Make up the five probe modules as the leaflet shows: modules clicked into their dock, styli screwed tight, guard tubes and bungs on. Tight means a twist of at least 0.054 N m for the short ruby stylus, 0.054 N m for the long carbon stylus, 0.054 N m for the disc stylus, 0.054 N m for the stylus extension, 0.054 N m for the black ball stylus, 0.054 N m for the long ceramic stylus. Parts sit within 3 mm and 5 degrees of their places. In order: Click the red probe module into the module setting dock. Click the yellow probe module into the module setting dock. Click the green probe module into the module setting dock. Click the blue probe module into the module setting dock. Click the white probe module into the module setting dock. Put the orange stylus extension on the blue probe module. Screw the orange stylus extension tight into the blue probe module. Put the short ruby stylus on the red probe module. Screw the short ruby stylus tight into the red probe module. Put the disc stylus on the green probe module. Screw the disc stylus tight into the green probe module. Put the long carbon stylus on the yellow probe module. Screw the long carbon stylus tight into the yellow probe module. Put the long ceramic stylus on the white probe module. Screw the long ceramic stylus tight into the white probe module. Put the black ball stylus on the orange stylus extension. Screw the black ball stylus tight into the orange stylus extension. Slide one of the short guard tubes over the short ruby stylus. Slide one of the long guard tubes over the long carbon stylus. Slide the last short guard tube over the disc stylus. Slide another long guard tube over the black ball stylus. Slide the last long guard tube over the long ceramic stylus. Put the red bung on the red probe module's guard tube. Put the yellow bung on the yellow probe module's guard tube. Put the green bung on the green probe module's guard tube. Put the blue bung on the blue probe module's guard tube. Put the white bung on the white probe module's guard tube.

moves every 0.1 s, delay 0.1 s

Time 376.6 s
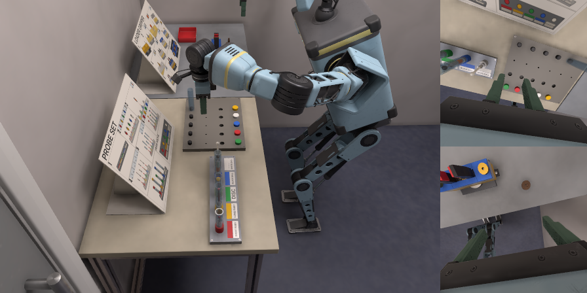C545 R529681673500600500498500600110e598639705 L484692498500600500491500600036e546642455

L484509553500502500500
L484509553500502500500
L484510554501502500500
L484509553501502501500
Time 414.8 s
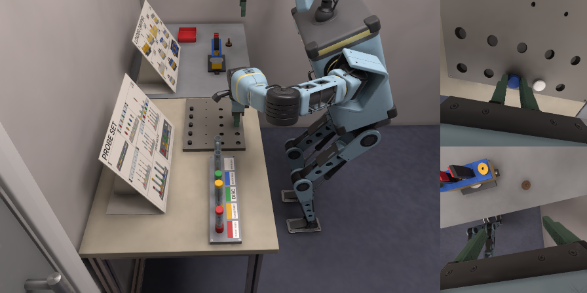C545 R529681673500600500498500600110e598639705 L517727519500600501498499600024e548652448

L490470457500498500500
L488471453500498500500
L488472452499498500500e527494479
L488473452499497500500e525495482
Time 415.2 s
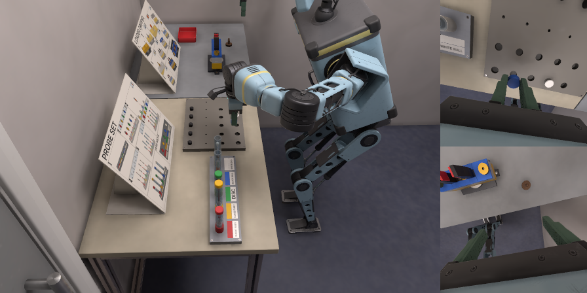C545 R529681673500600500498500600110e598639705 L513714501500600501495499600024e560650437

L488472452e522498485
L487473452499498500500e520499487
L487473452499498500500e517499490
L487472452500497500500e514496493
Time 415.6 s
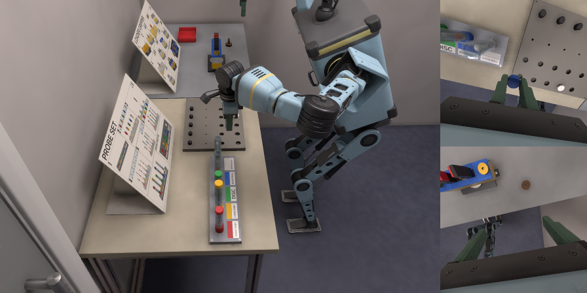C545 R529681673500600500498500600110e598639705 L507702480500600501492499600024e569650431

L488472452500497500500
L488472452499498500500
L488482455499498500500
L489497461499498500500
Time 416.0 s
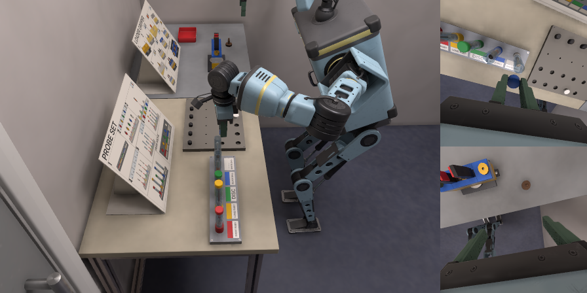C545 R529681673500600500498500600110e598639705 L502690459500600501488499599024e573649430

L492511471
L496519485
L499518496
L500510500
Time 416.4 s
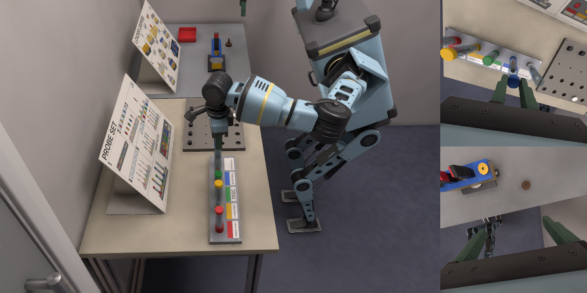C545 R529681673500600500498500600110e598639705 L499695449500600500487500599024e573652429

hold
hold
hold
L499503500
L499506500
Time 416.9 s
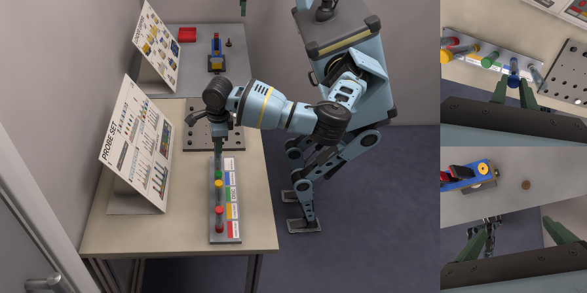C545 R529681673500600500498500600110e598639705 L499697449500600500487500599024e573652428

L500508500
L500508501
L500506500
L500502500e501498500
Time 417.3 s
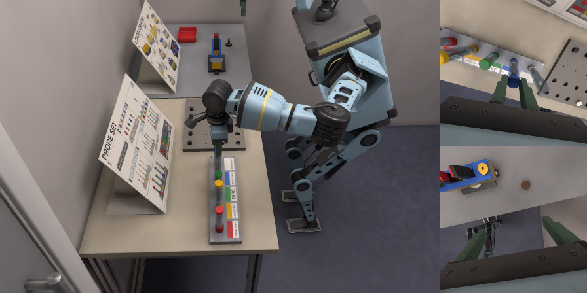C545 R529681673500600500498500600110e598639705 L499700449500600500487500599024e573653428

Le501498500
hold
hold
hold
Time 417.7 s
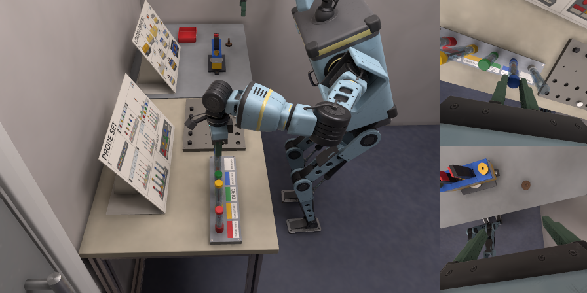C545 R529681673500600500498500600110e598639705 L499700449500600500487500599024e573653428

L500501500500499500515
L500501500500499500513
hold
hold
L500492501
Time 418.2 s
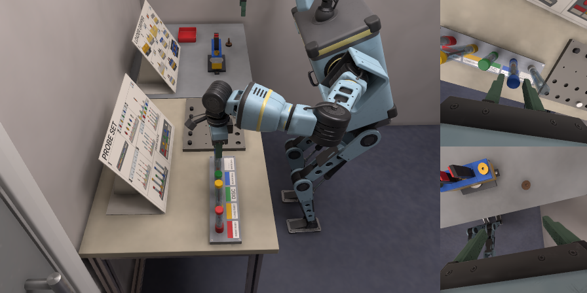C545 R529681673500600500498500600110e598639705 L499700449500600500486500599037e573653428

L500480502
L502473511500501500500
L506475528
L509489541500502500500e496490505
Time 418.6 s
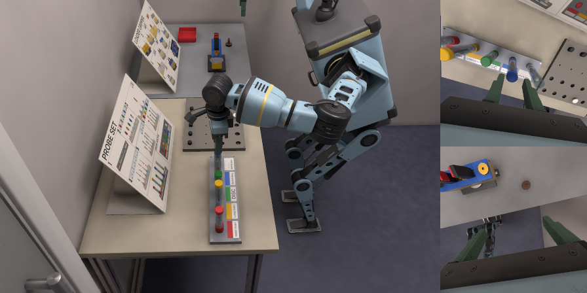C545 R529681673500600500498500600110e598639705 L499692453500600500487499599037e572650429

L510506547e495492505
L510518548500502500500
L511521548500502500500
L511521549501502500500
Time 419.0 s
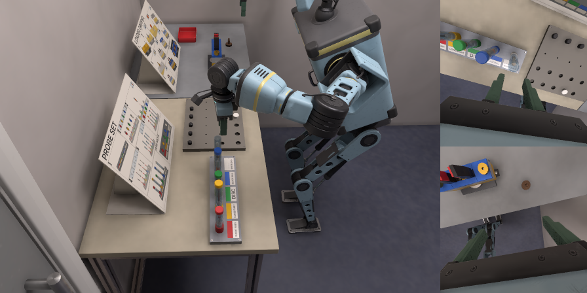C545 R529681673500600500498500600110e598639705 L504695473499600500489500599037e569648432

L510521549501502500500
L510522549501502500500e480499514
L510522549501502500500e478498517
L511522549500502500500e476497520
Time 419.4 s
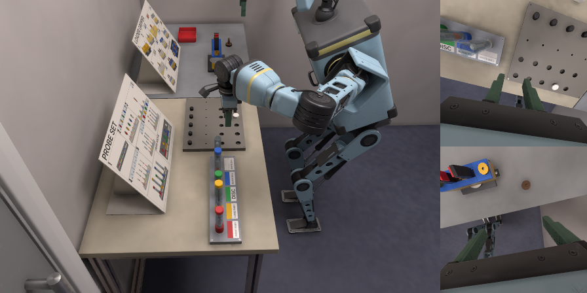C545 R529681673500600500498500600110e598639705 L509704494499600500492500600037e560648438

L511521549500502500500e475498522
L510521549501502500500e473500526
L510522548501502499500e472503529
L510521548501502500500e473503531
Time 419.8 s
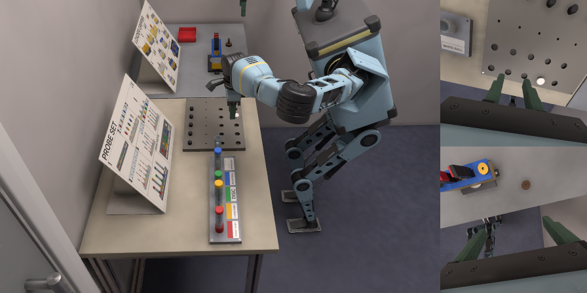C545 R529681673500600500498500600110e598639705 L513714515500600500495500600037e549647449

L510523546501502500500e474505533
L508523536
L504523520500501500500
L502519507
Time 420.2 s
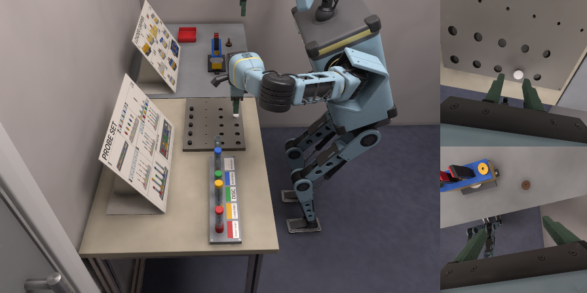C545 R529681673500600500498500600110e598639705 L517723532500600500497500600037e540650461

hold
hold
L500500500
hold
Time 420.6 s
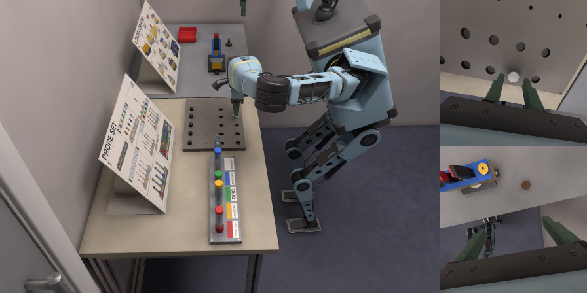C545 R529681673500600500498500600110e598639705 L517727533500600500497500600037e539652461

L500504500
L500510500
L501514500
L501513500
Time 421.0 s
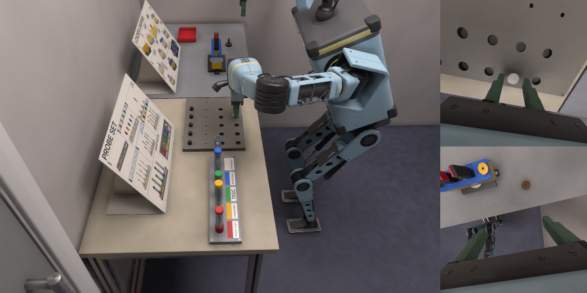C545 R529681673500600500498500600110e598639705 L517731533500600500498500600037e538654462

L500509500
hold
hold
L500500500500500500463
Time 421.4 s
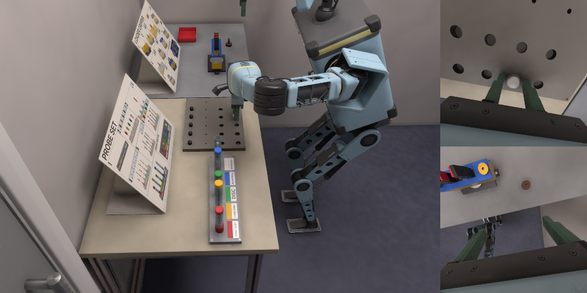C545 R529681673500600500498500600110e598639705 L517733533500600500498500600037e538655462

hold
hold
hold
L500497499
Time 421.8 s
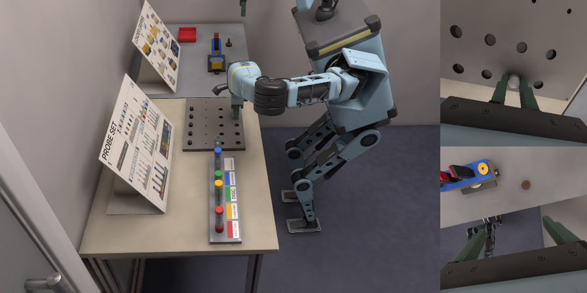C545 R529681673500600500498500600110e598639705 L517733533500600500498500600024e538655462

L499486497
Re501500500 L498474492e509485491
L494469477e516485480
L489469461e524488469
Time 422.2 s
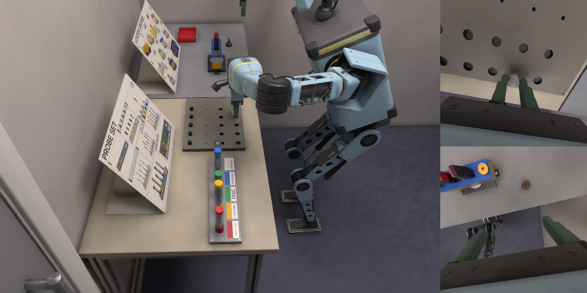C545 R529681673500600500498500600110e598639705 L516724528500600500498500600024e542650457

L486472453e527492467
L486475451500500500500e528494469
L487475451
L487475450
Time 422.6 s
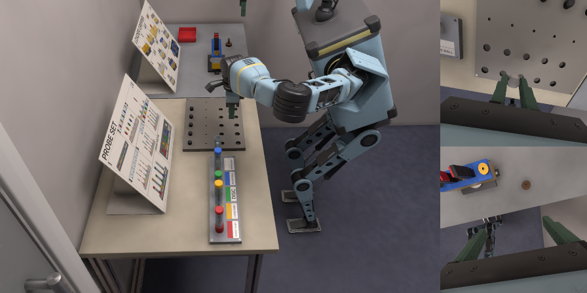C545 R529681673500600500498500600110e598639705 L510712508500600501498499600024e554648443

L487475451
L486475451
L486475451e519496487
L486476451
